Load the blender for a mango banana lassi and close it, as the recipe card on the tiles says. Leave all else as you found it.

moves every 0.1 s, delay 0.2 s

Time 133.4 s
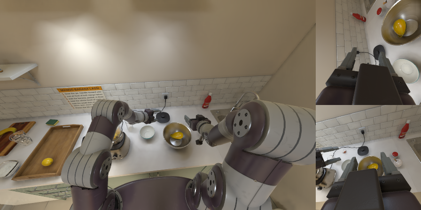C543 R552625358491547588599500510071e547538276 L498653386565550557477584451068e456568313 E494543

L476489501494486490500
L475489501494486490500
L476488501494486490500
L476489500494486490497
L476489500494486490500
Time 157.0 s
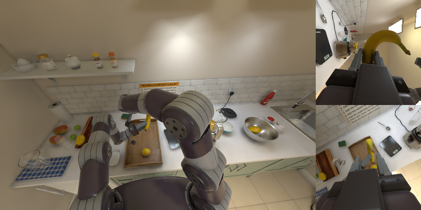C543 R476617365513579560598500479046e516544288 L478665373587484547495403476036e432607330 E494543

B501443500
B500448500
B500454500
B500459500
B500465500
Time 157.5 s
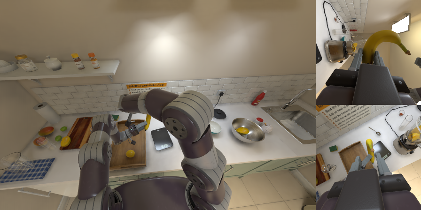C543 R476617364513579560598501479046e512544287 L478665373587484547495403476036e428607330 E494543

B500472500
B500479500
B500487500
B501494500
hold
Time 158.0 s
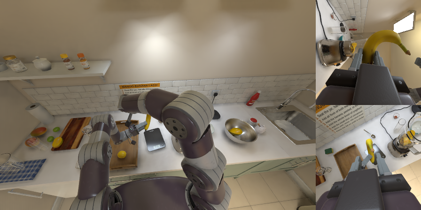C543 R476617365512579560598501479046e514543288 L477665373587484547495403476036e430607330 E494543

hold
hold
hold
hold
hold
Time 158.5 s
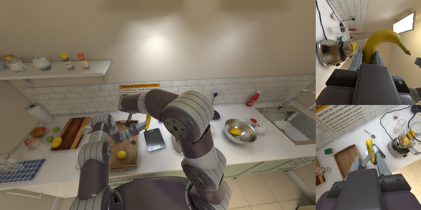C543 R476617365513579560598500479046e516543288 L478665373587484547495403476036e432607330 E494543

hold
hold
R504508505500500500497
R507516511
R509519514
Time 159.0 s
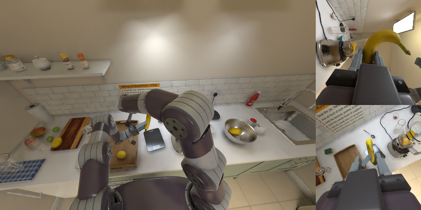C543 R477619366513579560598500479044e516544289 L478665373587484547495403476036e432607331 E494543

R509518515
R509519514500501500500
R508518513500501500493
R507516511
R506513509501500501492
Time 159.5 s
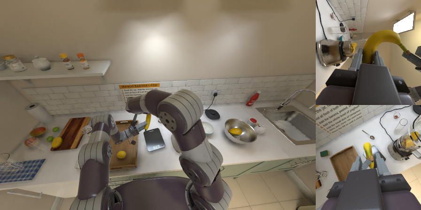C543 R480629373514579560598500478036e513547295 L478665373587484547495403476036e432607330 E494543

R504507505
R503502501500500500493
hold
hold
R501499498501500500492
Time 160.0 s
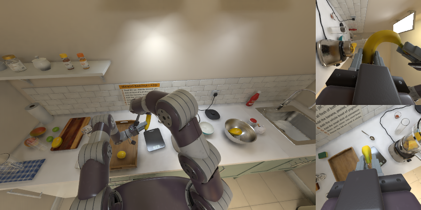C543 R482634377514579560597500478021e512550299 L478665373587484547495403476036e432607330 E494543

hold
R501499499500500500493
hold
R502499499500501499493
L501499499501498502500
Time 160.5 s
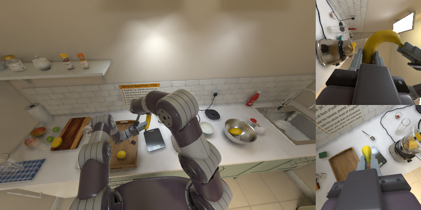C543 R482634377513579560598501479017e513550299 L478665373587483546494403477036e432607330 E494543

hold
hold
hold
hold
R503495504
R504490510
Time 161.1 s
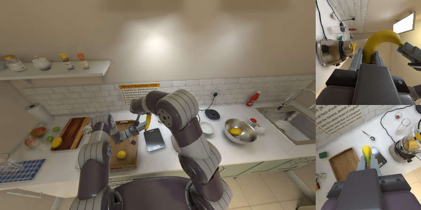C543 R482634377513579561598501478016e513550299 L478665373587484547495403477036e432607330 E494543

R505488513500501500500
R506490514
R506492515499501499500
R505493516498502499500
R505494515498501499492
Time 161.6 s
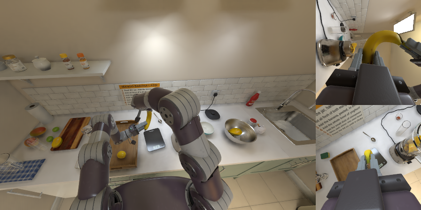C543 R483630382511580559598502479016e514550300 L478665373587485548495403478036e432607330 E494543

R505493514499501499500 L501500499500499502500
R504494507499501499500
hold
hold
hold
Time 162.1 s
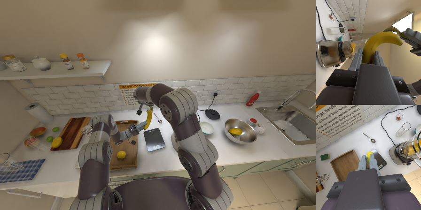C543 R485628390511583555598501479012e515553305 L478664373586483548494403475036e432607330 E494543

hold
hold
R505498507501503498500
R508499514500505498500
R509500517500506498500
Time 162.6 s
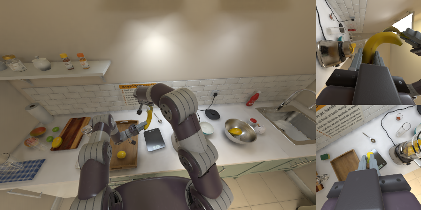C543 R486628391512583555597500477012e514554307 L478664373586483548494403475036e432607330 E494543

R509501517501505498500
R509503516501504498500
R509505514500504499500
R509507513500504499500
R509509513500504498500
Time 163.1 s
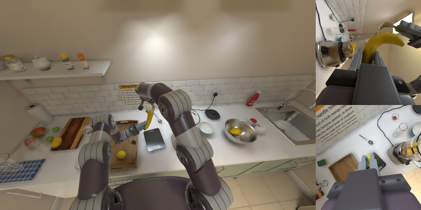C543 R489631399517585550595498470012e513559312 L478664373586483548495403475036e432607330 E494543

R508511512499503498500
R508512511499503498500
R508514509499503499500
R507513508499503499500
R505507504499502498500
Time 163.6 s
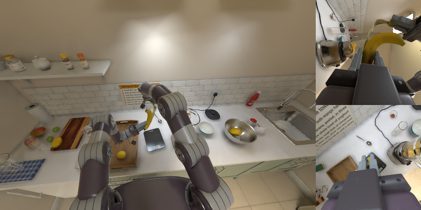C543 R493638406520587545593497465012e513568321 L478665373586484548495403476036e432607330 E494543

hold
R502499499
hold
R501498498500500500500
hold
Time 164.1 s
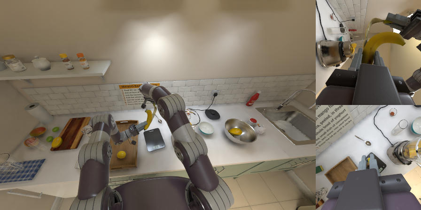C543 R494640407521588544593496463012e513571323 L478665373586484548495403476036e432607330 E494543

hold
hold
hold
R501499498500500499529
hold
hold
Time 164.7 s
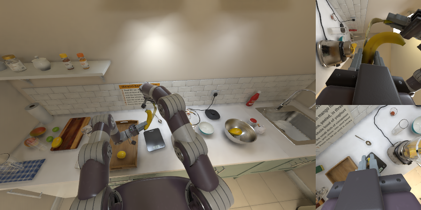C543 R494640407520588544593497463013e513571323 L478665373586484548495403476036e432607330 E494543

hold
L501498499500501499500
hold
R500497497502501499494
R495488490505502495500
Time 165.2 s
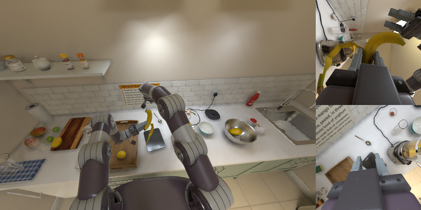C543 R494640407521588543593496463041e512571323 L478665373587484547495403476036e432607330 E494543

R490479483507502491494 L501499498
R486475479508503491500
R485475478508503491494
R486476479507502491500
R488480479506502492493
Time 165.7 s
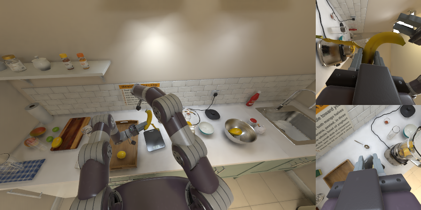C543 R489631401532579552591490459022e508567317 L478665373587484547495403476036e432607330 E494543

R489487478505502494500
R489495477504501496494
R490504475
R493507477
R497504487
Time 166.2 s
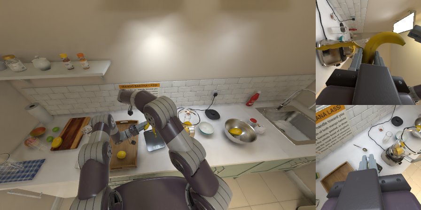C543 R481625389542570558588484455009e502563308 L478665373587484547495403476036e432607330 E494543

R500501496
R502500499
hold
hold
R503505497500501500500
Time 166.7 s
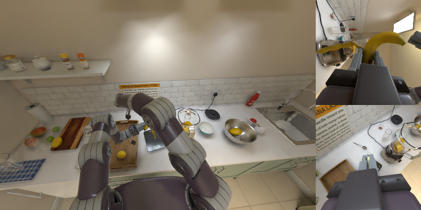C543 R479627385542570558588484455009e501562306 L478665373587484547495403476036e432607330 E494543

R504511497501502501500
R503508498501502501500
hold
hold
hold
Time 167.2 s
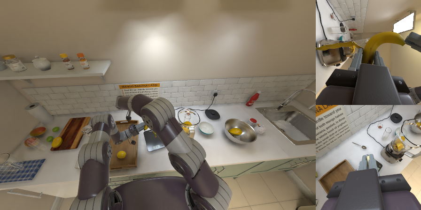C543 R480630384543570557587485453009e500563306 L478665373587484547495403476036e432607330 E494543

hold
hold
R502499498
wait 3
R502500498
R502502499
R503503499
R503503499
R502503499
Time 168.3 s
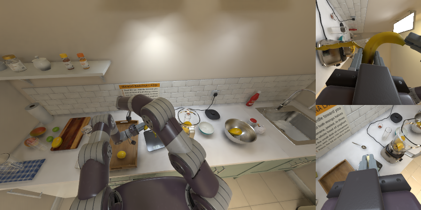C543 R480631384543570557587485453009e500563306 L478665373587484547495403476036e432607330 E494543

R502503499
R503503499
R503503498
R502504498
R501499499 L501498499
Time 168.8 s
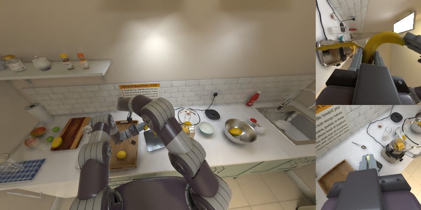C543 R481633384543570557587485453009e500564307 L478665373587484547495403476036e432607330 E494543

R501497498
hold
hold
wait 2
R502501499500500500503
R503503499500500500503
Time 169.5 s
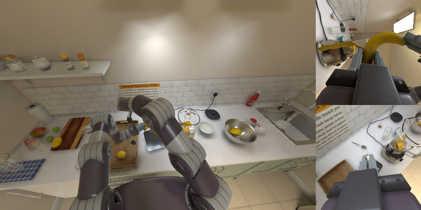C543 R481633384543570557587485453009e500564307 L478665373587484547496403476036e432607330 E494543

R503503499500500500496
R502501498500500500497
hold
R502501498500500500506
hold
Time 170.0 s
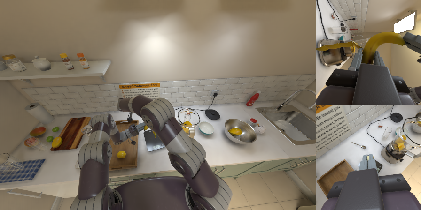C543 R481634385543569558587485453006e500564307 L478665373587485547496403476036e432607330 E494543

R502501498499500500506
hold
R502501498500500501507
hold
R502502498499500500530
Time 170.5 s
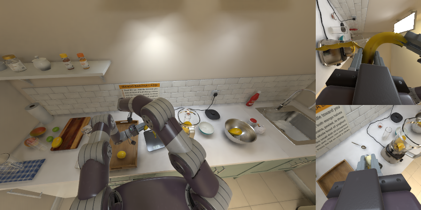C543 R481633385543569558587485453025e500564307 L478665373587485547496403476036e432607330 E494543

R503503500
R503502501 L502499499
hold
hold
R502499499
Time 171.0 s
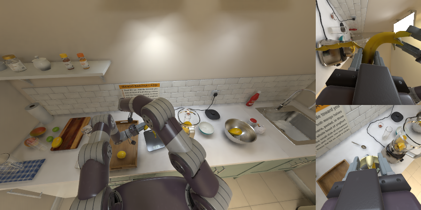C543 R482635385543570557587485454055e500564307 L478665373587484547496403476036e432607330 E494543

hold
hold
R503501500501500500515
R504504501501500500529
R504505502500500500500
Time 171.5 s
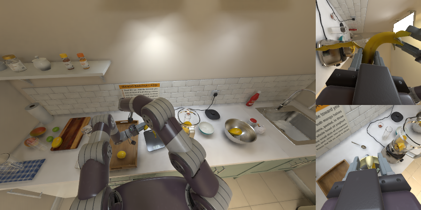C543 R482635385543570557587485454060e500564308 L478665373587484547495403476036e432607330 E494543

R504506502500500500506
R504508501
R505509500500500500504
R505510499
R504510499
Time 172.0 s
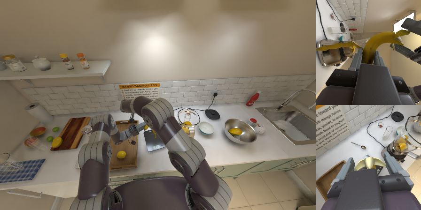C543 R483639387543570558587485453094e500566309 L478665373587484547495403476036e432607330 E494543

R503508498
R502506497
hold
hold
R500497497
R498490496
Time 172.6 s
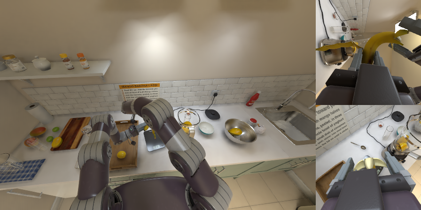C543 R484641387543569558587485453094e500567310 L478666373587486547497403478036e432607330 E494543

R497485495
R496483495500500501492
R497485494
R497491494
R499497495500500500492
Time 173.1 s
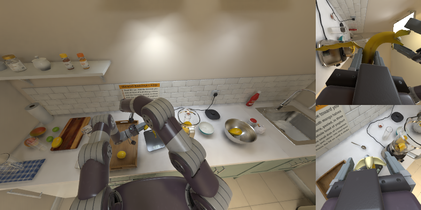C543 R482636386543570558587485454093e500565308 L478665373587484547495403476036e432607330 E494543

R500502496
R501502497500500500492
hold
R502499499500500500492
hold
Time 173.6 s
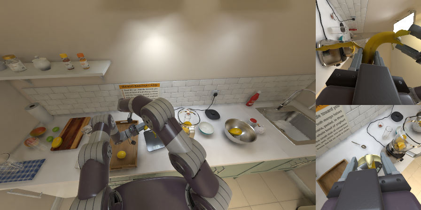C543 R481635384543570557587485454070e500564307 L478665373587484547495403476036e432607330 E494543

R502499498500500500492
R502501498
R502503499
R502504499
R502504499501500500510
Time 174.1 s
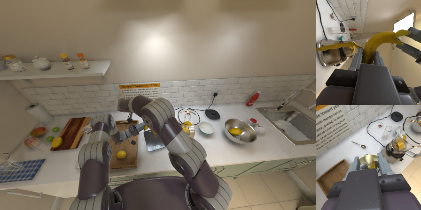C543 R481635384543570557587485454054e500564307 L478665373587484547495403476036e432607330 E494543

R502503498
R502502498500500500511
R502502499
R502502499500500500509
R502503499
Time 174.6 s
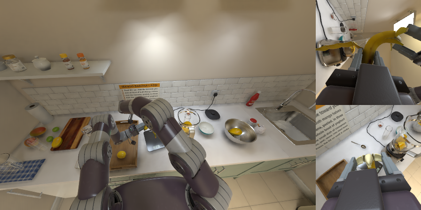C543 R482637384543569558587485454075e499565307 L478665373587484547495403476036e432607330 E494543

R503504499500500501507
R503504500
R503503500500500500500
R503504500
R503504500500500500503
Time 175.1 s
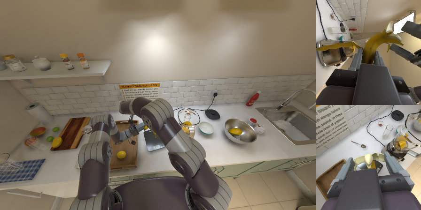C543 R482640385543570557587485453091e499566308 L478665373587484547495403476036e432607330 E494543

R504503500
R504503500
hold
R502500499
hold
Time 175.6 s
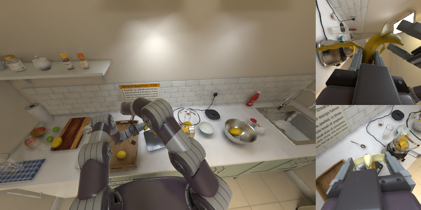C543 R483642385543570557587485453094e499567309 L478665373587484547495403476036e432607330 E494543

hold
R503500500500500500492
R505502502
R506505503500500500492
R506506502
R504503501500500500492
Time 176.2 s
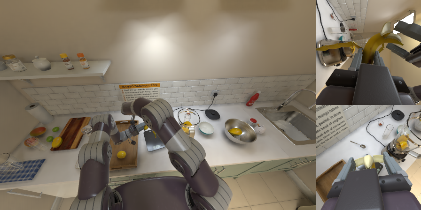C543 R484643386543570557587485453086e500567310 L478665373587484547495403476036e432607330 E494543

hold
R501499498501500500492
hold
R501499499500500500492
R501499499
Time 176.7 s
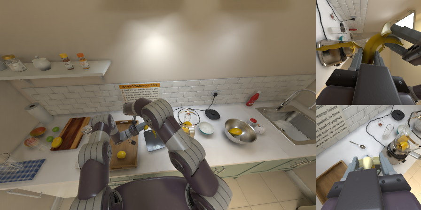C543 R485645387543569558587485453062e500568310 L478665373587484547495403476036e432607330 E494543

R501499499500500501492
hold
R502499498500500500494
R502499498500500500497
R501499499500500500497
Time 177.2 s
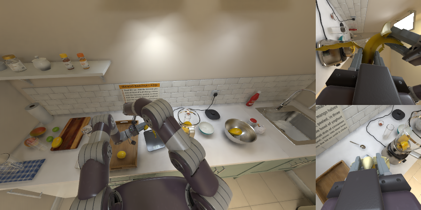C543 R485645387543570557587485453046e500568311 L478665373587484547495403476036e432607330 E494543

R501499499500500500497
R501499499500500500497
R502499499500500500497
R502499498500500500497
R501499498500500500497
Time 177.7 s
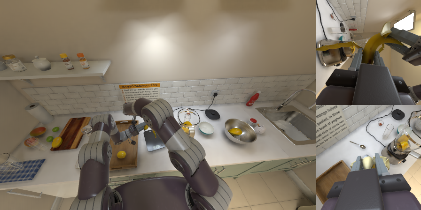C543 R485645387543570557587485453037e500568311 L478665373587484547495403476036e432607330 E494543

R501499499500500500497
R501499499501500500497
R502499499501500500497
R502499498500500500497
R502499498500500500497
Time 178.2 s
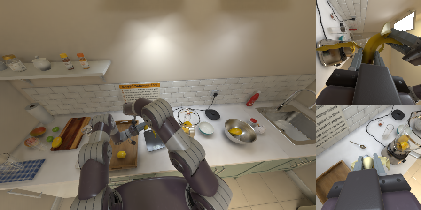C543 R485645387543570557587485453031e499568311 L478665373587484547495403476036e432607330 E494543

R501499498500500500497
hold
R501499499500500500497
hold
R502499499500500500497
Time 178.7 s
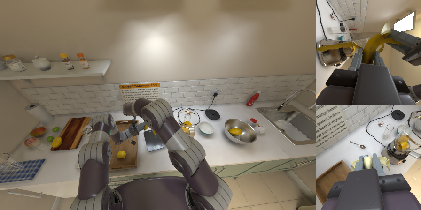C543 R485645387543569557587485453026e499568311 L478665373587484547495403476036e432607330 E494543

hold
R502499498500500501497
hold
R501499498500500500500
R501498499 L501499498499500500500
R501497500502499499500 L500500496496500502500
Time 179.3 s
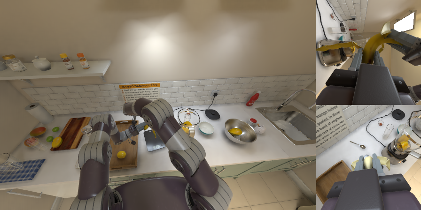C543 R485645387543570557587485453026e500568311 L478665373587484547495403476036e432607330 E494543

R502495500504499498500 L499500494492501504500
R501495499504499498500 L498500492491502505500
R501495499504499498500 L497500492491502506500
R501496499505500498500 L498500492491502506500
R501496499505500498500 L498500493491502505500
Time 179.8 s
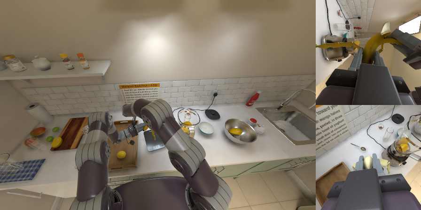C543 R485643388544565562587485454026e499568310 L477666370588497547502401489036e430600329 E494543

R501496499504499498500 L498499493491502505500
R501495499504499498500 L498499493491503505500
R501495499504499498500 L498499493491502505500
R502495500504499498500 L498498493491502505500
R503496502504500498500 L499498494492502505500
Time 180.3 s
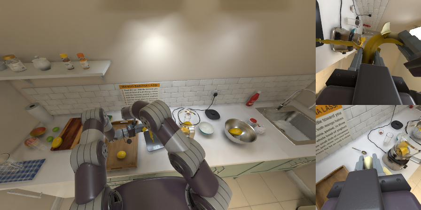C543 R485642388546559567587485453026e498568309 L475666367590512543511401505036e429593326 E494543

R504496503503500498500 L499498494494501504500
R504495505502499499500 L499498496496501503500
R504493506 L500499497496501502500
R505492508501500500500 L501499497497501501500
R506490510
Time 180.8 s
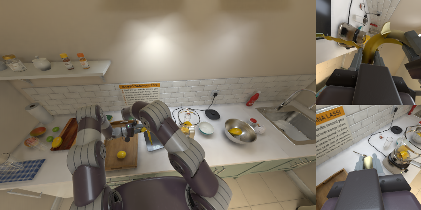C543 R486640390547554570587485454026e498569309 L474666365589523539518403517036e428586324 E494543

R507489513501500500500
R509488517 L501498499500500501500
R512488522500500500500
R516489527499500501500 L502499499500500500500
R517491530497500502500
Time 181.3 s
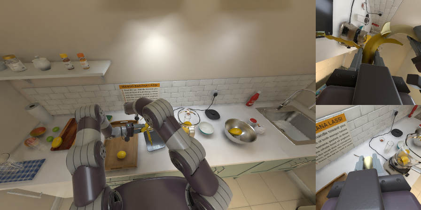C543 R489634398547553570587485453026e500569312 L474665365589525538519404519036e429584324 E494543

R516492529497500502500
R511495517
R504498504
R501498498500500500500
hold
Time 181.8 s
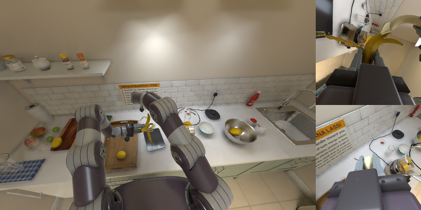C543 R496631411546557568587485453026e505572318 L474666365589525538519404520036e428584323 E494543

L501499498
hold
R503499500501499500500
R512494499504495500500 L503498499
R523488496508491500500 L504497498
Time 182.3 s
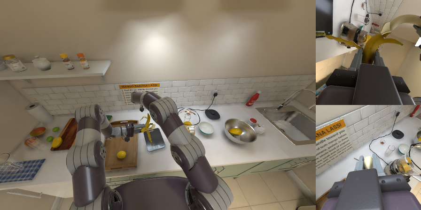C543 R496631412546557568587485453026e505572319 L474666365589525538519404520036e429584324 E494543

R527486493509489500500 L507496497500501500500
R527487493509489500500 L510496497
R525488494507490501500 L512495498500501500500
R523488495506490501500 L513495498500502500500
R521488495505490500500 L514494498
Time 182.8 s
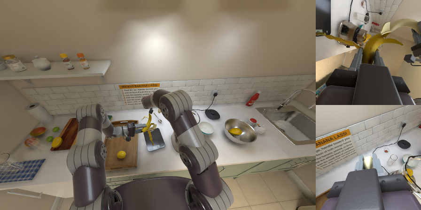C543 R508625410531545584595491469026e516558313 L477664364590525537519404519036e431583324 E494543

R521488494505491500500 L515493498500502500500
R521488493505491501500 L518492496500503499500
R520488493504491501500 L519491496500503499500
R519488492504492501500 L521490495501503500500
R519488492504492501500 L522489494501503500500
